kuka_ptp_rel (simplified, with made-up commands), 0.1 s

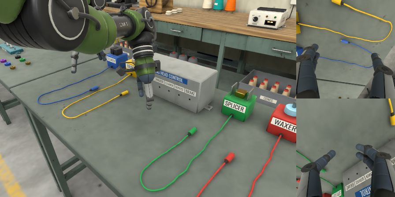R joints -14 31 50 -20 -109 -34, 604 -119 941, 10 6 -99, 67 73 11, 50, tips 0 -34 145, 12 33 147, -12 33 147. L joints -3 47 29 2 -116 3, 637 187 988, 0 0 -100, -100 0 0, 126, tips 0 75 145, 12 -74 147, -12 -74 147. Torso joints 816. Base. Camera 142 -460 1304, 68 50 -54, 57 -82 -3

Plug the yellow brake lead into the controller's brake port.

R: PTP_REL {A1 -1.20, A2 -0.10, A3 0.39, A4 -1.71, A5 0.67, A6 -2.90}
R: GRIP(46.9)
R: SET_thumb({thumb_x 0.0, thumb_y -6.2, thumb_z 1.4})
R: SET_index({index_x 0.0, index_y 4.6, index_z 0.9})
R: SET_middle({middle_x 0.0, middle_y 4.6, middle_z 0.9})
